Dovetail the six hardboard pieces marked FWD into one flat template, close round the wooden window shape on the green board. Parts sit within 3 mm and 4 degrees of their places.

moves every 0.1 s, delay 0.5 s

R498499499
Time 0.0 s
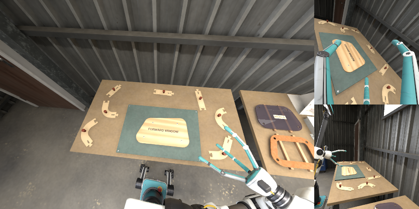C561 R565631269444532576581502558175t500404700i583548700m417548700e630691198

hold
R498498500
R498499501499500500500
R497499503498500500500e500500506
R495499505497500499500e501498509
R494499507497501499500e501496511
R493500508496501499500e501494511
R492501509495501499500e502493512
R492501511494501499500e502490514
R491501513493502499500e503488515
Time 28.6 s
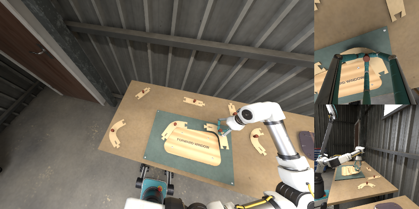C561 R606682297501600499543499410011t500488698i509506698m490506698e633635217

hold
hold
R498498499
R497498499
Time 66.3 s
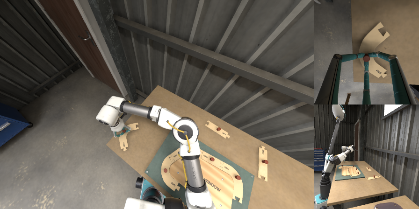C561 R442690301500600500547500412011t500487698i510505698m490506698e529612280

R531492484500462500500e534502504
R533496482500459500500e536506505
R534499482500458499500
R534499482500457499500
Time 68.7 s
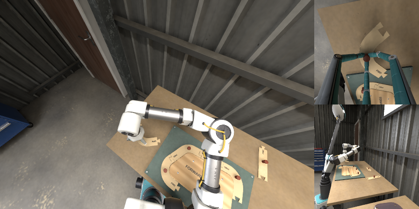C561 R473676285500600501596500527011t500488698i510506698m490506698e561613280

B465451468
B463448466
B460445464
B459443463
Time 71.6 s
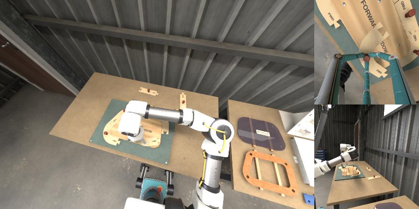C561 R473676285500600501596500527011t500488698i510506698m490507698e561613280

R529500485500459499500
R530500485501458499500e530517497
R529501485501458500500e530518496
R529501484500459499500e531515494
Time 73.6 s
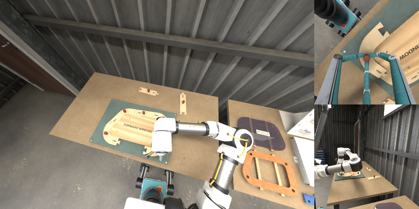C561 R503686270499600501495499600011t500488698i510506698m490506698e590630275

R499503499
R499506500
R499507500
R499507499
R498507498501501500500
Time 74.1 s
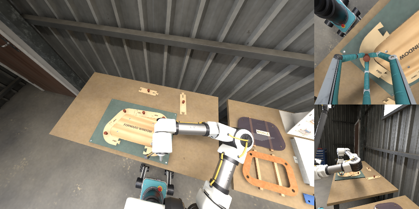C561 R504686270499600503495497600011t500488698i510506698m490506698e591630274

hold
R498502499
R498501499500500500500
R499501500
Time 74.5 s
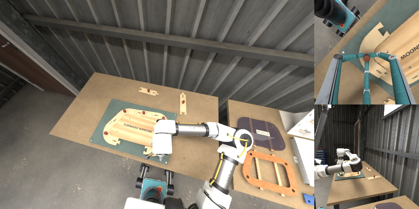C561 R504689270499600504496496600011t500488698i510506698m490506698e591630275

hold
hold
R499499499t500504498i493497497m508496497
R499497499t500501500i499500500m500500501
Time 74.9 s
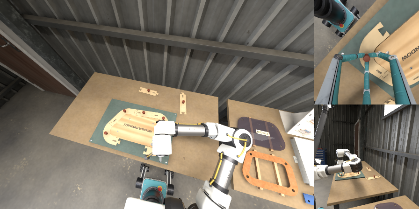C561 R503690270499600505497495600011t500488698i510506698m490507698e591631275

Rt500499500i501500500m499500500
Rt500498500i501501500m499501500
Rt500498500i501501500m499501499
Rt500497500i502501500m498501500
Rt500491500i508505500m492504500
Rt500491501i509505501m492504501
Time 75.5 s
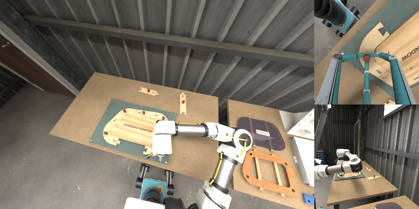C561 R503690270499600504497496600012t500487698i510507698m489507698e591631275

Rm493504501
Rt500497501
Rm498501500
R499498500i501500500
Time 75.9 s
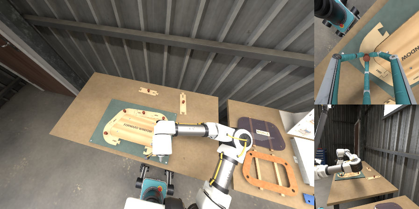C561 R503689270499600504497496600018t500484698i513508698m487508698e591631275

R499494500
R499488500t500501500i499499500m501499500
R500477500501501500500t500505499i494496499m506496499e505488494
R501468503503502501500t500502500i499499500m501499500e506483491
R506464510507506502500t500504499i496497499m504498499e513480485
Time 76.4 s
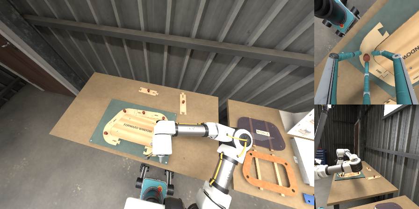C561 R503689270499600504497496600037t500475699i521513699m479513699e591631275

R512465519512510503500t500498501i502502501m498501501
R520473531518515506500
R525482540524519509500i503502501
R529489546527521511500
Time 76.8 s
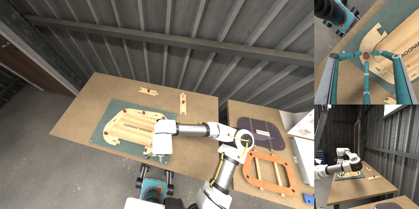C561 R504685270499600505497495600030t500478699i518511699m481511699e591629274

R531492550528522513500
R532494553526523514500e545517463
R533496557523523515500e540521465
R534497561517524514500e531522473
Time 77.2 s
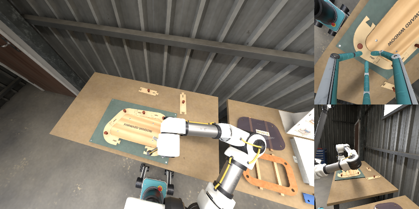C561 R508675279496598520510481598033t500477700i519512700m480511700e596623269

R535497565511525513500e522521482
R535498566503525512500e512518492
R534501565496525512500
R531503562488524511500
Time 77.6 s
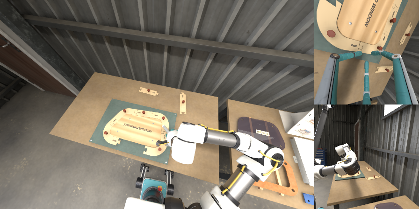C561 R518672298491586550538457582034t500476700i520512700m480511700e609625258

R528505557481522510500
R524506553475521508500
R522509550471521507500
R521510549469521505500
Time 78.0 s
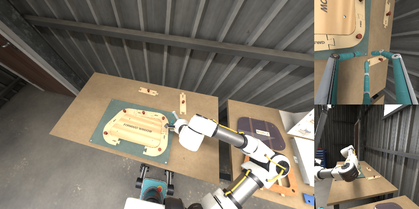C561 R530670320494579561565457562034t500476700i520512700m480511700e617631251

R521511548470521504500
R521512545474518502500
R519514540480515501500
R517515533487510500500
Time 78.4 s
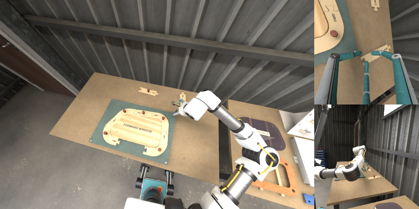C561 R540673338498591542584478550034t500476700i520512700m480511700e612634257

R514515526493507499500
R510512518
R507508511
R503504505
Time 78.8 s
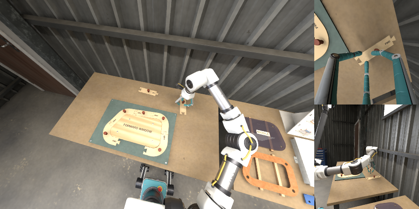C561 R548678351499600509594498534034t500476700i520512700m480511700e596633271

hold
hold
hold
hold
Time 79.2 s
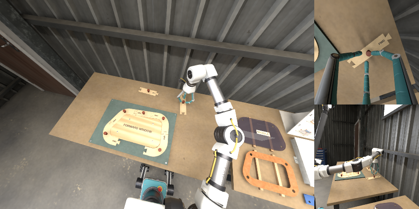C561 R553683359500600499596500527034t500476700i520512700m480511700e585633278

R499502499
R499507499
R499514499
R499518499t500504500i497498500m503498500
R499518499t500504499i496498499m504498499
R499515499t500508498i490494497m510495497
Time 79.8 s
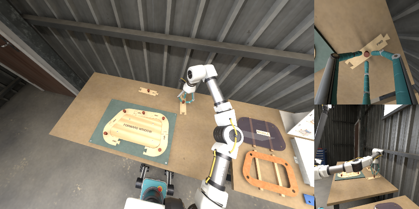C561 R554684360500600500596500527034t500476700i520512700m480511700e584634279

R499509499t500501500i499499500m501500500
Rt500504499i495497499m505497499
Rt500509498i490494497m510494497
Rt500501501i499500501m500499501
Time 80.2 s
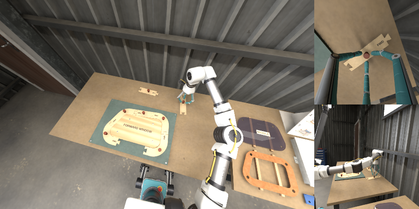C561 R554688360500600500596500527033t500477700i520512700m481511700e585636278

Rt500497501
Rt500502499i497498499m504498499
Rt500511496i487492495m513493495
Rt500514496i483490493m517490493
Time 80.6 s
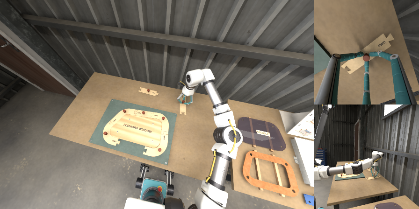C561 R554692360500600500596500527021t500482699i515508699m486509699e586638278

hold
hold
hold
R499493499
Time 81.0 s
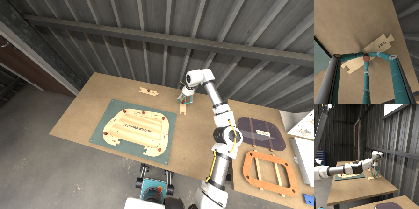C561 R554692360500600500596500527017t500484699i512507699m488507699e586638278

R499486499
R498474498
R495465496500501500500
R488461489500505500500
R478463481500510500500
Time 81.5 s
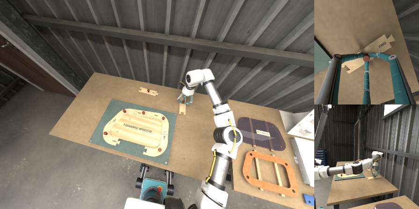C561 R554692360500600500596500527011t500487698i510506698m490506698e586638278

R465471469500517500500e503483494
R453481458499523500500e507483491
R444490450499528500500e507482491
R438496445499530500500e504485493
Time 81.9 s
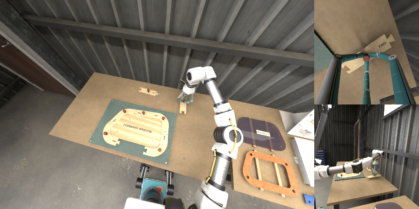C561 R553686360500600500596500526011t500487698i510506698m490506698e585635278

R436499443499532500500
R435499442499532500500
R435499442498533500500
R435499443498533501500
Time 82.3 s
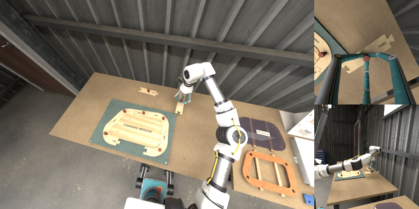C561 R544676352500600500599500510011t500487698i510506698m490506698e585629277

R435499443499533501500
R435499442499533500500e475489507
R435499442499533500500e470485507
R435500443499533500500e464483507
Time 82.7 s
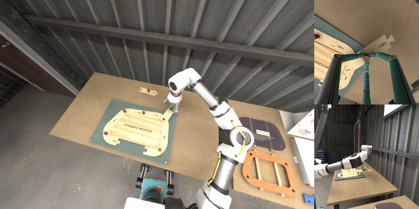C561 R523675334501600500597499476011t500487698i510506698m490506698e586624275

R436501443499534500500e462483506
R436501443498534500500e458483505
R437502443498534500500
R439504446499532500500
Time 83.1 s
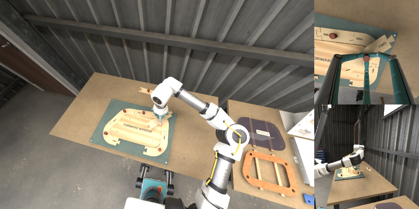C561 R502676316500600499581499442011t500487698i510506698m490506698e579621277

R446509452499528500500
R455514460499523500500
R468519472499515500500
R479521481499509500500m515492494
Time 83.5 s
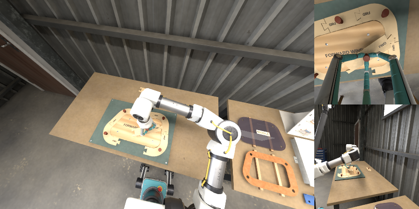C561 R481676297500600498554498416011t500487698i510506698m490506698e566614279

R488518489
R494514494
hold
R498503499
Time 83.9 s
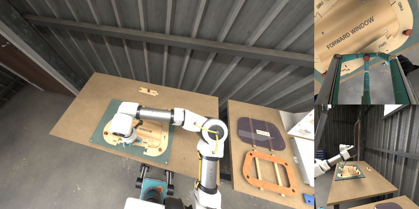C561 R463678281500600497523497403011t500487698i510506698m490506698e551609280

hold
hold
hold
R499499498502500500500
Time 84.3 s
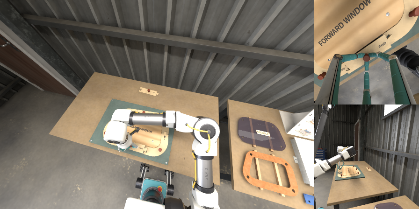C561 R457685276500600497515497401011t500487698i510506698m490506698e546610280

R500500498503500499500
R499501498
R499504498
R499506499
R499507499
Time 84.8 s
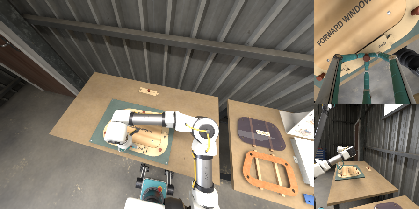C561 R457686276500600496515497401011t500487698i510506698m490506698e546610281

R499507499
R499507499500499500500
R499505500
hold
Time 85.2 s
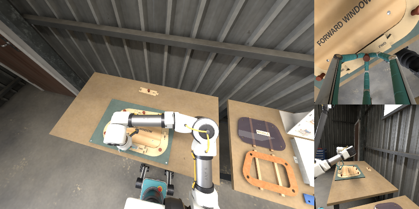C561 R457687276501600499515499401011t500487698i510506698m490506698e545609280

hold
R499499499t500508497i489493496m511494496
R499498499t500503499i496498499m504498499
Rt500499500i501500500m499500500
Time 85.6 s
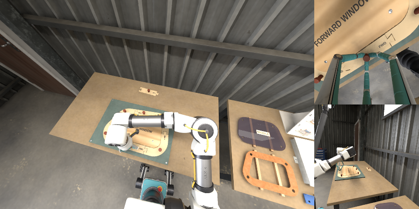C561 R457689276500600499516499401011t500487698i510506698m490506698e545611281

Rt500499500i501501500m499501500
Rt500498500i502501500m499501500
Rt500498500i502501500m498501500
Rt500494500i505503500m494503500
Rt500491500i508504500m491505500
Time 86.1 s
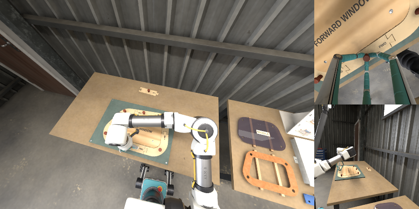C561 R457689276500600499516499401012t500487698i510507699m490506698e545611281

Rt500492501i508504501m492504501
hold
Rm498501501
R499498500i501500500
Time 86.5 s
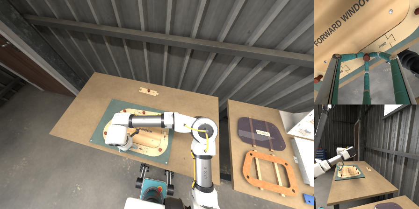C561 R457689276500600499516499401017t500484698i513508699m488508699e545611281

R499495500i501500500
R499489499
R499479499
R500469500501501500500t500497500i503501500m497502500
R505461503504502501500t500492500i507504500m492504500
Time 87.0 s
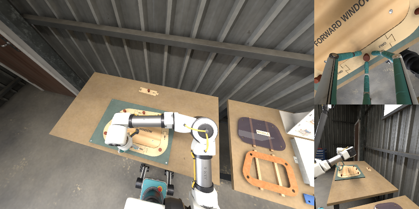C561 R457689276500600499516499401036t500475699i521513700m479512700e545611281

R513457507507504503500t500489500i509505500m490506500
R524456513511507506500
R534458520516510508500
R542461526520512511500e565478472
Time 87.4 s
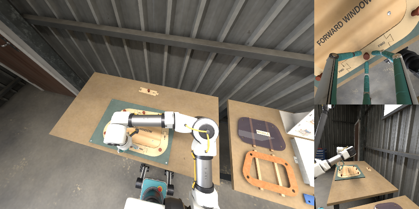C561 R457685276500600499516499401037t500475699i522513700m479512700e545610280

R547463529522514514500e572483467
R550464530522514516500
R551466530522514516500
R547469529520513516500
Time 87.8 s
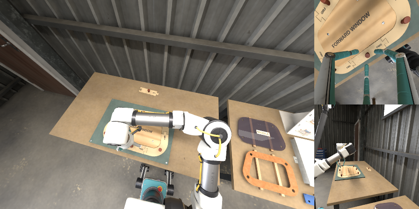C561 R462672279496600508511508401059t500464699i531517700m469518700e552603276

R540473525518511514500
R529479519514508511500
R519485513509505508500
R510491507505503504500
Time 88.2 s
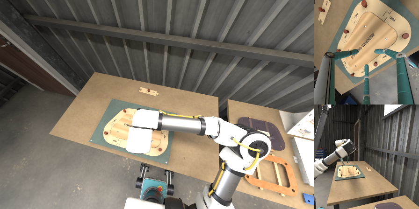C561 R477659291484593533492532406060t500464699i531518700m468518700e574596266

hold
hold
hold
hold
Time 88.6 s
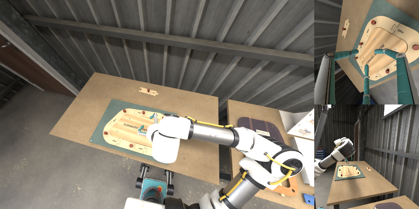C561 R489650301475581553475547416060t500464699i531518700m468518700e593598255

hold
hold
hold
hold
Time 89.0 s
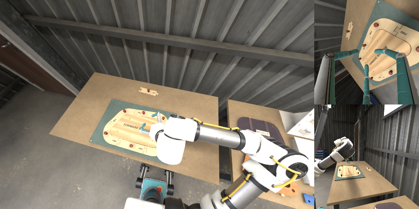C561 R491648302474579556472549418060t500464699i531518700m468518700e597600253

hold
hold
hold
hold
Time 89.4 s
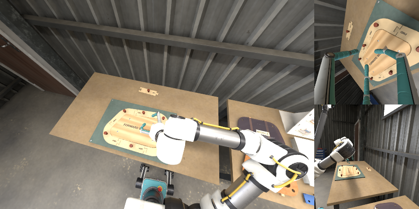C561 R491648302474579556472549418060t500464699i531518700m468518700e597599253

hold
hold
hold
hold
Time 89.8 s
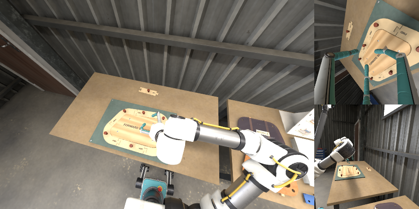C561 R491648302474579556472549418060t500464699i531518700m468518700e597599253

done
